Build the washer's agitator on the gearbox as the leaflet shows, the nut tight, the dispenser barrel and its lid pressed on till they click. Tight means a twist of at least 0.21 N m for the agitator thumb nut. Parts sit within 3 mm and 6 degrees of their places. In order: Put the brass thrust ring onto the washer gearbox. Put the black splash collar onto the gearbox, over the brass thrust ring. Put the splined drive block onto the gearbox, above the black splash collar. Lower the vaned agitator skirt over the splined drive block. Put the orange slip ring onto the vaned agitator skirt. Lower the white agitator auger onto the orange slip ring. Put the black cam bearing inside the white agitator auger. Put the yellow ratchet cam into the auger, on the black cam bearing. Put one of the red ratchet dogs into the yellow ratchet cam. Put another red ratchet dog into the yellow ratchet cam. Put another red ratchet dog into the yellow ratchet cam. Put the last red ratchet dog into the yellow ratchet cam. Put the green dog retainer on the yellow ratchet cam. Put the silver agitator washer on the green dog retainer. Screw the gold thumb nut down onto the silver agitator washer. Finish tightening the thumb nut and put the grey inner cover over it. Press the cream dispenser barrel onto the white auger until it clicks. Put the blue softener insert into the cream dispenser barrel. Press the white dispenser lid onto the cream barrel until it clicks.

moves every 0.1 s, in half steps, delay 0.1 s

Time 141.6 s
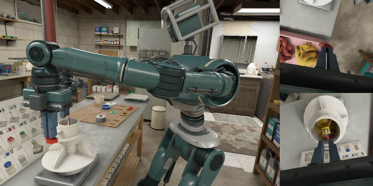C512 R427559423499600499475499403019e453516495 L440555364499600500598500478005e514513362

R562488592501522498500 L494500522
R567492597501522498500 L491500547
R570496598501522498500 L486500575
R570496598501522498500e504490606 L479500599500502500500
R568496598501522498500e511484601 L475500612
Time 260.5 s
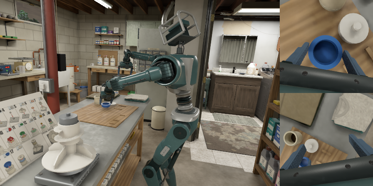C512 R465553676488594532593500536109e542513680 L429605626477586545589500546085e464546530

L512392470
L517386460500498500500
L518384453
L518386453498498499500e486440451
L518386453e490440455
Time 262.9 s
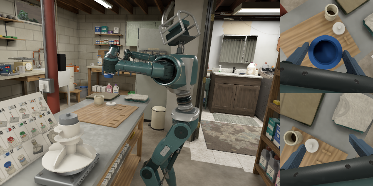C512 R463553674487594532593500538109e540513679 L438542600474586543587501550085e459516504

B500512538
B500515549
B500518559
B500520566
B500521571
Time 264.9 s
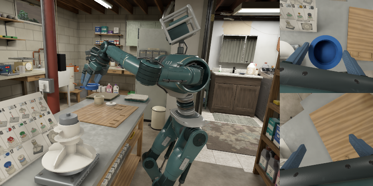C512 R411553563471594518553500585109e471513612 L434542487454586520541500591085e507516422

R497518561
R495526593
R495532611
R494536622
R494536626
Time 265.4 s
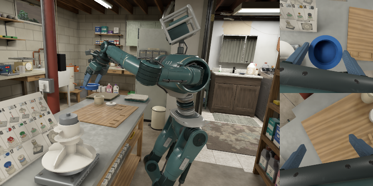C512 R410561591471594518553500585109e479517629 L434542487454586520541500591085e507516422

R494536628
R493536625
R493534625
R495534624
R494536626e535508533
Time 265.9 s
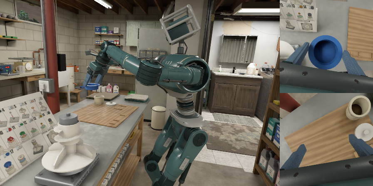C512 R408571626471594518553500585109e492522643 L434542487454586520541500591085e507516422

R493536625e526504524
R494534624
R494536624
R494546617
R496556600
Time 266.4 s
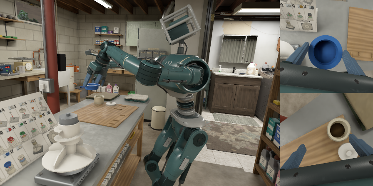C512 R406581656471594518553500585109e496525647 L434542487454586520541500591085e507516422

R498562559
R498556521
R499534502
hold
R499502497500502500500
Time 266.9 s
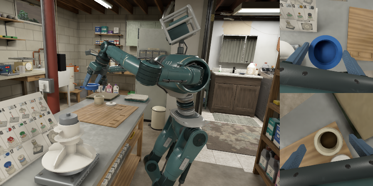C512 R406592664471594518553500585109e495529646 L434542487454586520541500591085e507516422

hold
hold
R503516499
R505534498
R503544499
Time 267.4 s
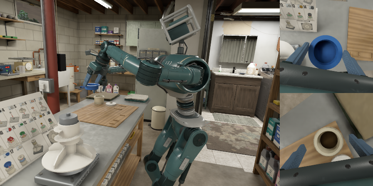C512 R406597664471594518554500584109e495530645 L434542487454586520541500591085e507516422

R500544500
R500536500
R501526498
R500512500
hold
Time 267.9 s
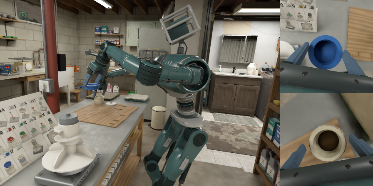C512 R406604664471594518554500584109e493533644 L434542487454586520541500591085e507516422

R500500500
hold
R500500500500498500460
R500500500500500500460
R502500501500500500460
R500500500500500500460
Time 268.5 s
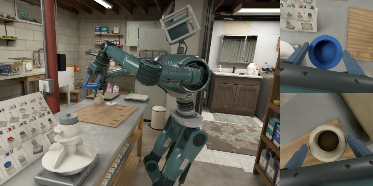C512 R406604664471594518554500584089e494533644 L434542487454586520541500591085e507516422

R500500500500500500460
R500500500500500500490
R500496500500500500490 L499500497
R500478500500500500490 L491500478
R499456497 L482500454
R503434479500498500500 L472498424
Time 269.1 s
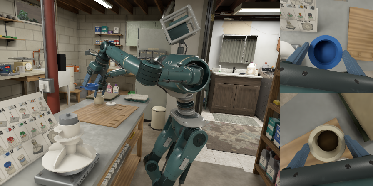C512 R406601664471594518554500584088e494531645 L433542484454586520541501591085e508516420

R508424455500494500500 L464498405
R515434423500490500500 L461498397
R518452393500488500500e515476514 L464498400
R520460381500488500500 L471500422
R523462380498486499500 L480500446
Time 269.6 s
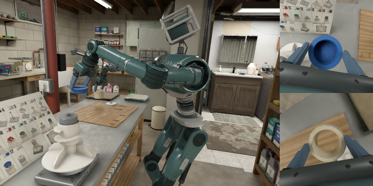C512 R410585645469594517547500588088e500525649 L423541459454587521541500591085e513518416

R524464383498486499500 L489500472
R523464380498486499500
R521462379500486500500
R521460379500486500500
R522462382498486499500e462486473
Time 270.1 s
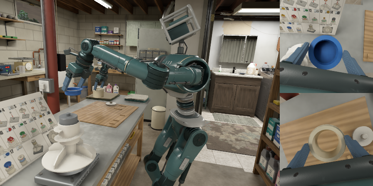C512 R417573609467594512534500594088e495523646 L421542453454587520541501591085e513518415

R523462380498486499500e461482466
R523462380501486498500e454484458
R523462380501486498500e449486449
R523460380500486500500e451484445
R522460382497486501500e452482439
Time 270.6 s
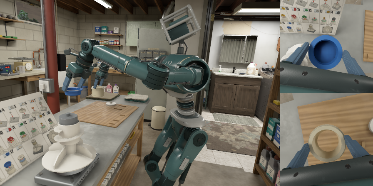C512 R423564580467594508522499597088e483518634 L421541454454586520541501591085e513518415

R522462382498486499500e452478430 L500500500501500498500
R523462380500486500500
R524462381500486500500
R524460383500486500500
R522460382500486500500
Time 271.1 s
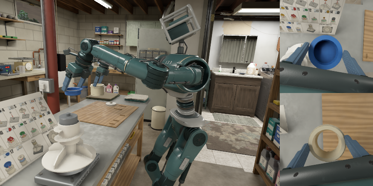C512 R429553547466594504509499600088e471512612 L421542454455587520541500591085e513518416

R522462382500486500500
R523462380499486502500
R524462383499488502500
R523462389498488499500
R521464397498488499500
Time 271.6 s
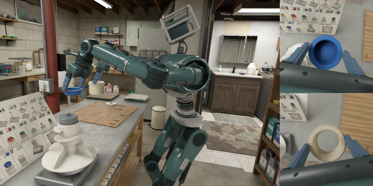C512 R435543515466594500497499600088e467506584 L421541454455587520541500591085e513518416

R517472415499490502500
R513480437499492502500
R506490470
R502496492
hold
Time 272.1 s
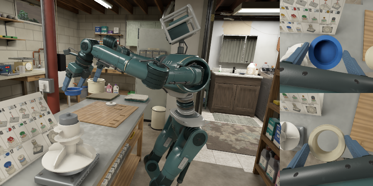C512 R439537498466594497490500599088e469503571 L421541454455587521541500591085e513518416

hold
hold
B501503502
B503508505
B505514509
B507520512
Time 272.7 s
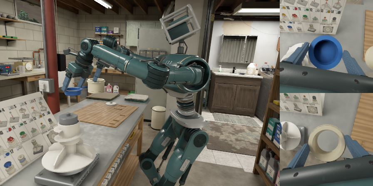C512 R439537494466594496489500599088e468503566 L422541450455587520540500592085e514518412

B508524515
L501500498 B510528517
B511531520
B512534521
B512536522
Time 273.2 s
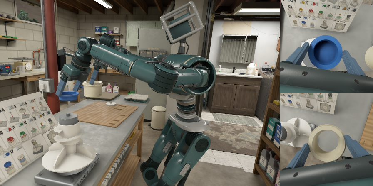C512 R439537470466594494482500598088e464503543 L426541425453587517534500594085e520518392

B512536522
B512535522
B511533521
B510530519
B509527517
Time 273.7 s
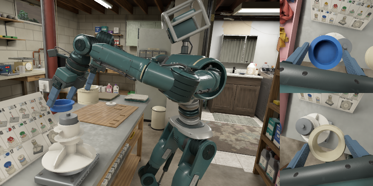C512 R443537440467594492474500597088e461503515 L433542393452587513526500596085e530518369

B508523515
B506518512
B505512508
B503507504
hold
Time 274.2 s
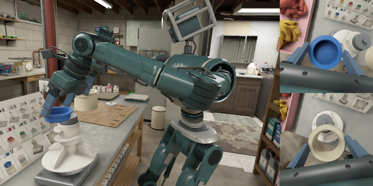C512 R446537423467594490470500595088e460503501 L438542376451587511522500598085e535518358

hold
hold
hold
hold
R478500494
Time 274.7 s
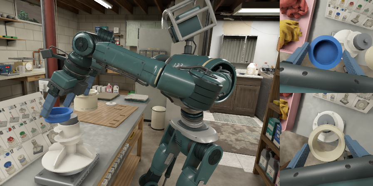C512 R446537423467594490470500595088e460503501 L438541377452587511522500598085e535518358

R456502490
R444504486
R443504486
R451502487
R464506492
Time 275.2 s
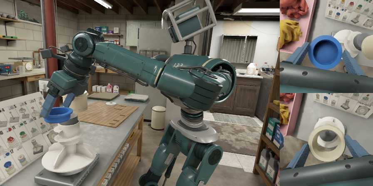C512 R433538420468594490470500595088e462504497 L438541376452587511522500598085e535518358

R480512495
R494518499
R500526500
R500534500
R500540500
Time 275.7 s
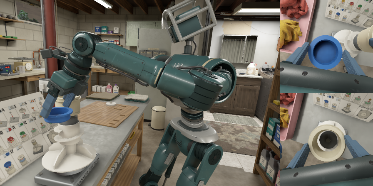C512 R430543419468594490470500595088e462507496 L438541376451587511522500598085e535518358

R500540500
R500532500
R502526501
R502514501
hold
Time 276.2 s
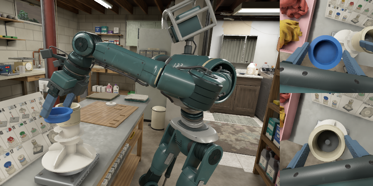C512 R430552419467594490470500595088e460511498 L438541376451587511522500598085e535518358

hold
R500514500
R498522499
R498528499
R496534498
